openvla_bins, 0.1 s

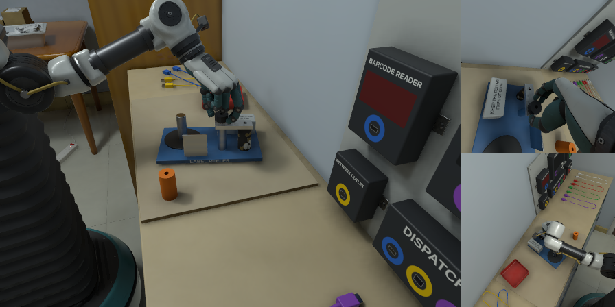R -22 -90 679, -1 80 60, 90 26 -34, 34, tips 15 22 124, 24 71 125, 6 72 126, -10 40 66, -22 39 59. Base. Camera 443, 1 -81 -59

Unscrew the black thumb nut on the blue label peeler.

128 128 128 128 164 154 90 128 128 128 128 128 128 128 128 128 128 128 128 128 128 128 128 128 128
